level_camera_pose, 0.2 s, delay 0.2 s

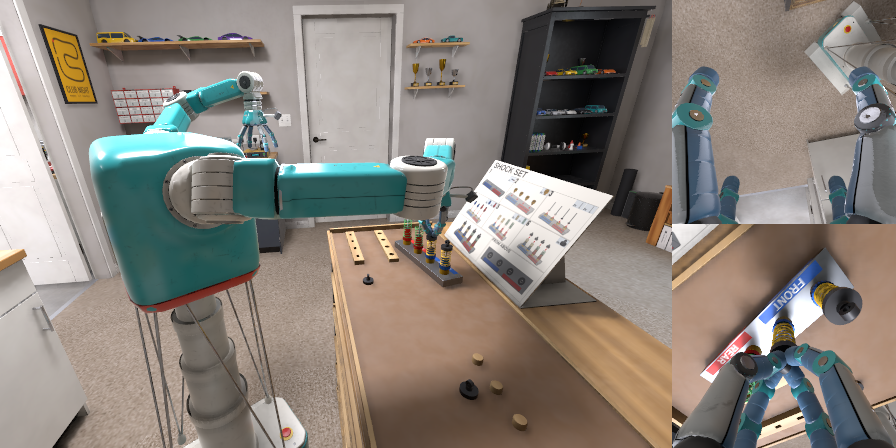R 252 342 774, 0 100 -1, -95 0 -32, 0, tips 0 -5 123, 10 0 124, 0 7 122, -10 0 124. L -292 148 1152, -1 100 -1, 61 0 -79, 126, tips 0 73 123, 73 0 123, 0 -73 123, -73 0 123. Base. Camera 1327, -1 37 93, 100 4 0
R563585444500600499405500468000t500500500i500500500m500500500r500500500 L427537538499600499561500421126t500500500i500500500m500500500r500500500 B500500500

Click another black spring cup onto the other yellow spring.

R563584443500600499405500468004t500496501i503500501m500503500r497500501
